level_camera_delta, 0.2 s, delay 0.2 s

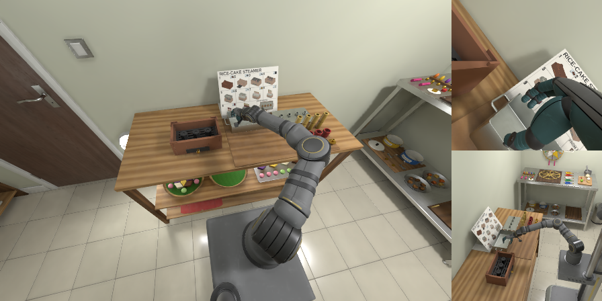R 59 585 695, -9 96 28, -39 -29 87, 52, tips 13 7 104, 21 71 105, 5 72 106. Base. Camera 711, 0 79 62, 100 0 0

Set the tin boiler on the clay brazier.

R593524517512521507501t500500500i500500500m500500500 B500500500
